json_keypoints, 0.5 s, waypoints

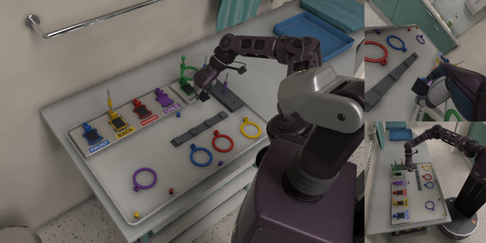R 354 -494 851, 6 -4 -100, 50 87 0, 20, tips 13 17 104, 12 62 105, 6 37 59, -8 34 53, -18 33 48. Base. Camera 160 342 1684, 19 -63 -76, -93 -37 7
{"arm": {"points": [346.4, -489.1, 970.3, 344.1, -511.1, 850.7, 364.0, -476.5, 850.6], "thumb": [12.7, 16.9, 104.3], "index": [12.2, 62.4, 104.8], "middle": [5.6, 36.6, 59.3], "ring": [-8.1, 34.4, 52.8], "little": [-18.3, 33.0, 47.5]}, "base": [0.0, 0.0, 0.000]}

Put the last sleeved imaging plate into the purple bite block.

{"arm": {"points": [446.1, -466.6, 983.8, 459.6, -488.3, 865.9, 472.2, -466.6, 866.0], "thumb": [12.8, 20.5, 103.8], "index": [12.5, 58.9, 104.4], "middle": [5.5, 36.6, 59.3], "ring": [-8.2, 34.5, 52.8], "little": [-18.0, 33.0, 48.2]}, "base": [-0.1, 0.1, 0.000]}
